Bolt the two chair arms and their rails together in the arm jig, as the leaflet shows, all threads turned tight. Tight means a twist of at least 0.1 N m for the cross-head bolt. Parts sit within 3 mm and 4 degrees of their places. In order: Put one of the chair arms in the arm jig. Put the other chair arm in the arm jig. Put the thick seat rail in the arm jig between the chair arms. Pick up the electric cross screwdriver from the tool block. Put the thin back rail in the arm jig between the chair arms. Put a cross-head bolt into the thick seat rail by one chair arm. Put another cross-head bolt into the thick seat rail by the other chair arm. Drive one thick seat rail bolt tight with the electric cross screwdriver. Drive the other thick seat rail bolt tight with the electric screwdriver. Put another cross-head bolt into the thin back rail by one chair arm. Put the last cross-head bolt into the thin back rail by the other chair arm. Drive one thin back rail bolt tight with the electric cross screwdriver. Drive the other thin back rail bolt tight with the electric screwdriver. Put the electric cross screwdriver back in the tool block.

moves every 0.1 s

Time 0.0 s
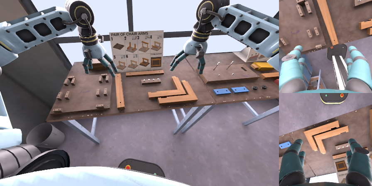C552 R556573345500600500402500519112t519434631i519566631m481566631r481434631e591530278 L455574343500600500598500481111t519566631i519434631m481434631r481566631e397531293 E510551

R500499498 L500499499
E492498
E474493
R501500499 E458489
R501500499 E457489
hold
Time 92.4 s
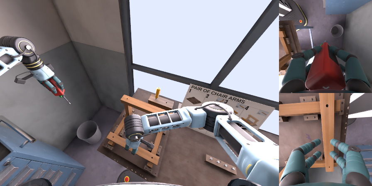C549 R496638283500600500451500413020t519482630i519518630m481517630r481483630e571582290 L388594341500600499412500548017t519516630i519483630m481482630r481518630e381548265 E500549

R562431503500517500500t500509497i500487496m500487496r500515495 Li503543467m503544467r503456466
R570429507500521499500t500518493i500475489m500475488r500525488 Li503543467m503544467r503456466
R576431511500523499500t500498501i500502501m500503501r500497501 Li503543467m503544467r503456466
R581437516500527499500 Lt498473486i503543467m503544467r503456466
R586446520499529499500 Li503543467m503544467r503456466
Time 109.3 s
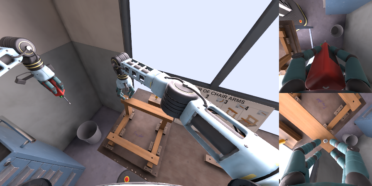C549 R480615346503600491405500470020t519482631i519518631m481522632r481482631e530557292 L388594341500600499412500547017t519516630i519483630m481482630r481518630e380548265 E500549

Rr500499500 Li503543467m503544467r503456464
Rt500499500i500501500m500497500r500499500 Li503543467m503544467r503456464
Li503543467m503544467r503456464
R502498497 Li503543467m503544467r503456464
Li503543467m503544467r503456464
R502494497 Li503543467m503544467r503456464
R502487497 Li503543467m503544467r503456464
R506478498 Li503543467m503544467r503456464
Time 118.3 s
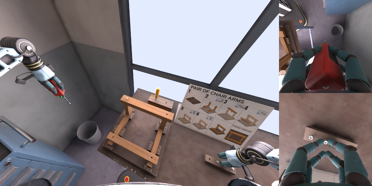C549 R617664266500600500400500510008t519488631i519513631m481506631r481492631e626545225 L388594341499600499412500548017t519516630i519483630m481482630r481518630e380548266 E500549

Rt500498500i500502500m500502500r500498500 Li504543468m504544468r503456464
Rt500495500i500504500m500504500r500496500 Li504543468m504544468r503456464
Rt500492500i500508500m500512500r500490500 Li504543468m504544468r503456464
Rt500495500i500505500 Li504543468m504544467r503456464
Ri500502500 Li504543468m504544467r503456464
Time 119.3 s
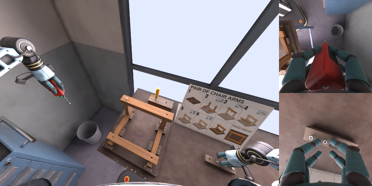C549 R617664266500600500400500510021t519482631i519519631m481518632r481482631e626545225 L388594341499600499412500548017t519516630i519483630m481482630r481518630e380548266 E500549

Li504543468m504544468r503456464
Li504543468m504544468r503456464
Li504543468m504544468r503456464
Li504543468m504544467r503456464
Li504543468m504544467r503456464
Rt500504500i500496500m500494499r500506499 Li504543468m504544468r503456464
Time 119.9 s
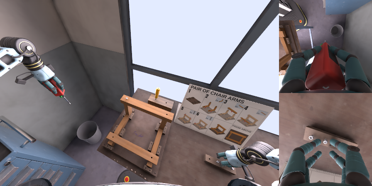C549 R617664266500600500400500510021t519482631i519519631m481518632r481482631e626545225 L388594341499600499412500548017t519516630i519483630m481482630r481518630e380548266 E500549

R501500498 Li504543468m504544468r503456464
R501500498500500501500t500504500i500496500m500494499 Li504543468m504544468r503456464
Rt500504500i500496500m500495500r500505500 Li504543468m504544467r503456464
Rt500504500i500496500m500495500 Li504543468m504544467r503456464
R500500499500500500500t500504500i500496500m500496500r500504500 Li504543468m504544467r503456464
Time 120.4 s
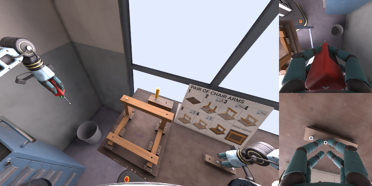C549 R617664265499600500400499510009t519488631i519513631m481510631r481489631e626545225 L388594341499600499412500548017t519516630i519483630m481482630r481518630e380548266 E500549

Rt500500501i500501500m500495500r500504500 Li504543468m504544468r503456464
Rt500499500i500501500m500495500r500504500 Li504543468m504544468r503456464
R500499499r500504500 Li504543468m504544468r503456464
R500498499t500502500i500499500m500499500r500501500 Li504543468m504544467r503456464
R500496499t500503499i500498499m500499499 Li504543468m504544467r503456464
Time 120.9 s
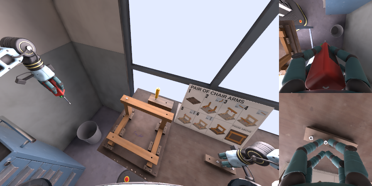C549 R617664265500600500400500510010t519488631i519514631m481506631r481492631e626545224 L388594341499600499412500548017t519516630i519483630m481482630r481518630e380548266 E500549

R500493499 Li504543468m504544467r503456463
R500492499i500497499r500501499e499499494 Li504543468m504544467r503456463
R500492499t500501500 Li504543468m504544468r503456464
R500494499 Li504543468m504544468r503456464
Li504543468m504544467r503456464
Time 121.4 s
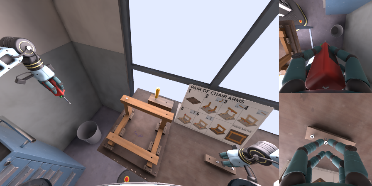C549 R617661265500600500400500510008t519489631i519513631m481507631r481492631e626543222 L388594341499600499412500548017t519516630i519483630m481482630r481518630e380548266 E500549

Li504543468m504544467r503456464
Li504543468m504544467r503456464
Li504543468m504544468r503456464
Li504543468m504544468r503456464
R500499499 Li504543468m504544467r503456464
R500495499 L504497498500501500500i504543468m504544467r503456464
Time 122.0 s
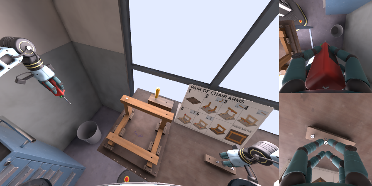C549 R617661265500600500400500510008t519489631i519513631m481507631r481492631e626543222 L388594341499600499412500548017t519516630i519483630m481482630r481518630e380548266 E500549

R500489499 L511495499500503500500i504543468m504544467r503456464
R497478502 L525490499500507500500i504543468m504544468r503456464
R492467508500499500500 L543484499500512500500i504543468m504544468r503456464
R481456519500497500500 L562476499500519500500i504543468m504544467r503456464
R467449532500496500500 L576469500500526499500i504543468m504544467r503456464
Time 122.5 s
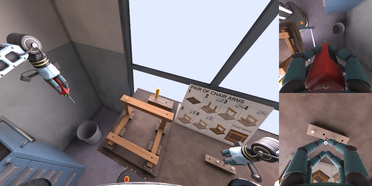C549 R615652268500600500400500509008t519489631i519513631m481507631r481492631e625539219 L398591341499600500418500557017t519516630i519483630m481482630r481518630e381547268 E500549

R455444544500493500500 L585464500500530499500i504543468m504544467r503456464
R446443552500492500500 L590461500500532499500i504543468m504544468r503456464e526484533
R441443557500489500500 L593462499500531499500i504543468m504544468r503456464
R438444559500487500500 L595466499500528499500i504543468m504544467r503456464
R436445559500484501500 L596471498500524499500i504543468m504544467r503456464
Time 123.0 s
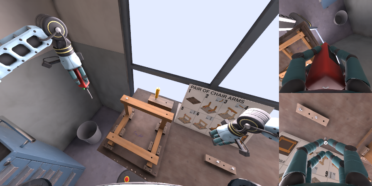C549 R598633285500600500400500500008t519489631i519513631m481507631r481492631e626544225 L428578342500600500442500582017t519516630i519483630m481482630r481518630e391542280 E500549

R433446559500482501500 L598476498500520499500i504543468m504544467r503456464e551476538
R431447558500479501500 L597480498500517499500i504543468m504544468r503456464
R428448556500477500500e478532588 L594485499501514499500i504543468m504544468r503456464
R423451552501474500500 L584492499501512499500i504543468m504544467r503456464
R417454545501471500500 L570501498501509499500i504543468m504544467r503456464
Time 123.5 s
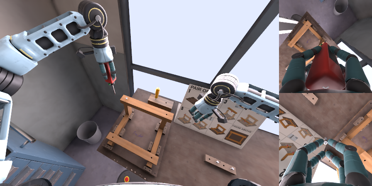C549 R570612310500600499404499471008t519489631i519513631m481507631r481492631e622557253 L468570341500600500466500594017t519516630i519483630m481482630r481518630e411535293 E500549

R413461534501471500500 L550509498500506499500i504543468m504544467r503456464
R412471520501472500500 L529514498i504543468m504544467r503456464
R420485507501477500500 L513513498i504543468m504544467r503456464
R435501498501483500500 L504508497i504543468m504544467r503456464
R455513494501489500500 Li504543468m504544467r503456464
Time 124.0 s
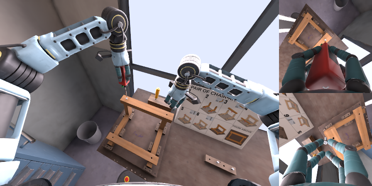C549 R540602318500600499419500441008t519489631i519513631m481507631r481492631e604561279 L481575341500600500471500596017t519516630i519483630m481482630r481518630e420536296 E500549

R475518494 Li504543468m504544467r503456464
R489517496 Li504543468m504544467r503456464
L501499499i504543468m504544467r503456464
Li504543468m504544467r503456464
Li504543468m504544467r503456464
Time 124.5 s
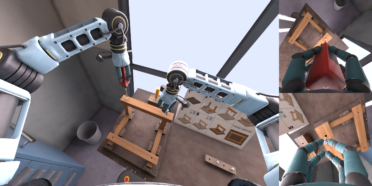C549 R534608318500600500422500437008t519489631i519513631m481507631r481492631e600564282 L481575341500600500471500596017t519516630i519483630m481482630r481518630e420536296 E500549

Li504543468m504544467r503456464
Li504543468m504544467r503456464
Li504543468m504544467r503456464
Li504543468m504544467r503456464
Li504543468m504544467r503456464
L499499499i504543468m504544467r503456464
Li504543468m504544467r503456464
Li504543468m504544467r503456464
Li504543468m504544467r503456464
Li504543468m504544467r503456464
Li504543468m504544467r503456464
L499498498i504543468m504544467r503456464
R500500498 Li504543468m504544467r503456464
R500502497 Li504543468m504544467r503456464
R501504497 Li504543468m504544467r503456464
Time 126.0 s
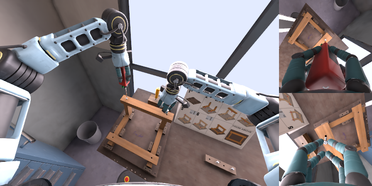C549 R534608318500600500422500437008t519489631i519513631m481507631r481492631e600564282 L481575341500600500471500596017t519516630i519483630m481482630r481518630e420536296 E500549

R501505497 Li504543468m504544467r503456464
R501505497 Li504543467m504544467r503456463
R500504498 Li504543467m504544467r503456463
R500504498 Li504543468m504544467r503456464
R500504499 Li504543468m504544467r503456464
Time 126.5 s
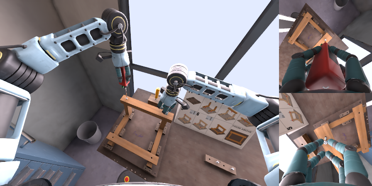C549 R534610317500600500422500437008t519489631i519513631m481507631r481492631e601565281 L481575341500600500471500596017t519516630i519483630m481482630r481518630e420536296 E500549

R500504499 Li504543468m504544467r503456464
Li504543467m504544467r503456463
Li504543467m504544467r503456463
Li504543468m504544467r503456464
Li504543468m504544467r503456464
Li504543468m504544467r503456464
Li504543467m504544467r503456463
Li504543467m504544467r503456463
Li504543468m504544467r503456463
R499499498 Li504543468m504544467r503456463
Li504543468m504544467r503456464
Li504543468m504544467r503456464
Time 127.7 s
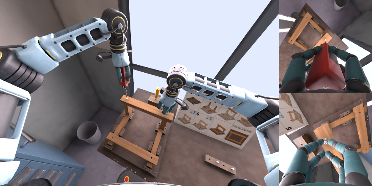C549 R534611317500600500422500437008t519489631i519513631m481507631r481492631e601566281 L481575341500600500471500596017t519516630i519483630m481482630r481518630e420536296 E500549

Li504543468m504544467r503456464
Li504543467m504544467r503456463
Li504543467m504544467r503456463
Li504543468m504544467r503456463
Li504543468m504544467r503456463
R500501498 Li504543468m504544467r503456464
R500503498 Li504543468m504544467r503456464
R500506498 Li504543467m504544467r503456463
R500508499 Li504543467m504544467r503456463
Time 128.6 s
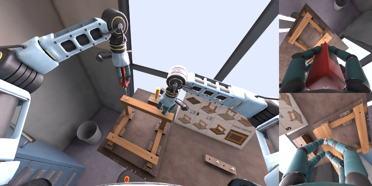C549 R534612317500600500422500437008t519489631i519513631m481507631r481492631e601566281 L481575341500600500471500596017t519516630i519483630m481482630r481518630e420536296 E500549

R499508499 Li504543468m504544467r503456463
R499507499 Li504543468m504544467r503456463
R499505498 Li504543468m504544467r503456464
R500503498 Li504543468m504544467r503456464
Li504543467m504544467r503456463
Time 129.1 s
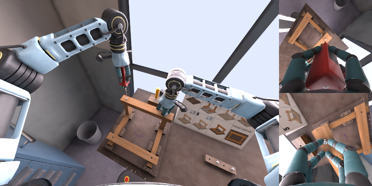C549 R534615317500600500422500437008t519489631i519513631m481507631r481492631e601567281 L481575341500600500471500596017t519516630i519483630m481482630r481518630e420536296 E500549

Li504543467m504544467r503456463
R500500499 Li504543468m504544467r503456463
Li504543468m504544467r503456463
Li504543468m504544467r503456464
Ri500499500 L500500498501500500500i504543468m504544467r503456464
R500499499t500499500i500499500m500499500r500499500 L500503498501500501500i504543467m504544467r503456463
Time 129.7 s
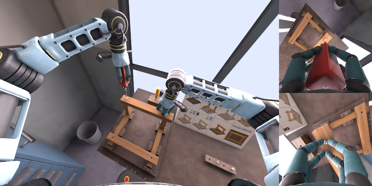C549 R534615317500600500422500437008t519489631i519513631m481507631r481492631e601567281 L481575341500600500471500596017t519516630i519483630m481482630r481518630e420536296 E500549

Rt500497500i500502500m500502500r500498500 L500506498i504543467m504544467r503456463
R499498499t500495500i500504500m500505500r500496500 L499508498501500501500i504543468m504544467r503456463
R499497499t500492500i500508500m500511500r500491500 L499508498i504543468m504544467r503456463
R499495498t500495500i500505500m500510500 L499507498i504543468m504544467r503456464
R500492498i500502500 L499506498i504543467m504544467r503456463
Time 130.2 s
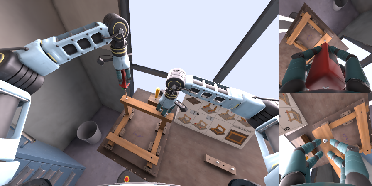C549 R534614317500600500422500437021t519482631i519519631m481515631r481485631e601567281 L481579341499600501471499596017t519516630i519483630m481482630r481518630e419537296 E500549

R500489498m500504500r500497500 L500504498i504543468m504544467r503456463
R500488499r500498500 L500505499i504543468m504544467r503456463
R500488500 Li504543468m504544467r503456464
R499490500 Li504543468m504544467r503456464
Lt498473487i504543468m504544467r503456464
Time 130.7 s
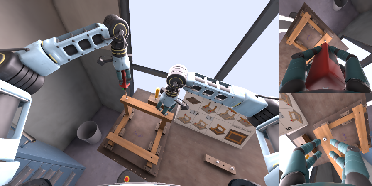C549 R534610317500600500422500437022t519481631i519519631m481518631r481482631e601566282 L481579341499600501471498596017t519516630i519483630m481482630r481517630e419537297 E500549

Li504543468m504544467r503456464
Li504543468m504544467r503456464
Li504543468m504544467r503456464
Li504543468m504544467r503456464
Li504543468m504544467r503456464
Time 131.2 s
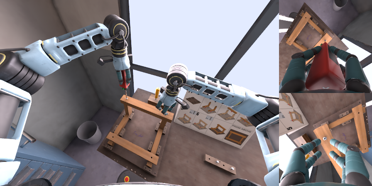C549 R534610317500600500422500437022t519481631i519519631m481518631r481481631e601565282 L481579341499600501471499596017t519516630i519483630m481482630r481518630e419538297 E500549

Li504543468m504544467r503456464
Li504543468m504544467r503456464
R500500500 Li504543468m504544467r503456464
Li504543468m504544467r503456464
Li504543468m504544467r503456464
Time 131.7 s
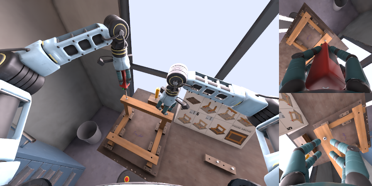C549 R534610317500600500422500437022t519481631i519519631m481518631r481481631e601565282 L481579341499600501471499596017t519516630i519483630m481482630r481518630e419538297 E500549

Li504543468m504544467r503456464
Li504543468m504544467r503456464
Li504543468m504544467r503456464
Li504543468m504544467r503456464
Li504543468m504544467r503456464
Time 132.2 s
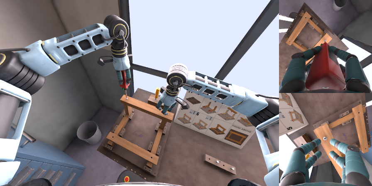C549 R534610317500600500422500437022t519481631i519519631m481518631r481481631e601565282 L481579341499600501471499596017t519516630i519483630m481482630r481518630e419538297 E500549

Li504543468m504544467r503456464
Li504543468m504544467r503456464
Li504543468m504544467r503456464
Li504543468m504544467r503456464
Li504543468m504544467r503456464
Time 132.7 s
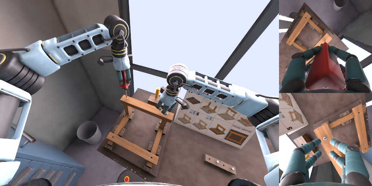C549 R534610317500600500422500437022t519481631i519519631m481518631r481481631e601565282 L481579341499600501471499596017t519516630i519483630m481482630r481518630e419538297 E500549

R502496498 Li504543468m504544467r503456464
R505490495500502500500 Li504543468m504544467r503456464
R517481489500506500500 L499503499i504543468m504544467r503456464
R532472481500511500500 Li504543468m504544467r503456464
R551474475500516500500 Li504543468m504544467r503456464
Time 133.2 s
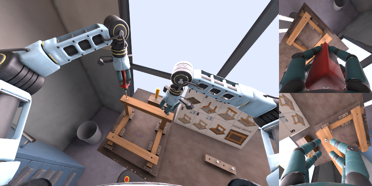C549 R538605315500600500419500441022t519481631i519519631m481518631r481481631e605563279 L481580341499600501471499596017t519516630i519483630m481482630r481518630e419538297 E500549

R569484470500519500500 Li504543468m504544467r503456464
R581502469499520500500 Li504543468m504544467r503456464
R587518468499520500500 Li504543468m504544467r503456464
R586533468499519499500 L500503499i504543468m504544467r503456464
R582544466499518499500 Li504543468m504544467r503456464
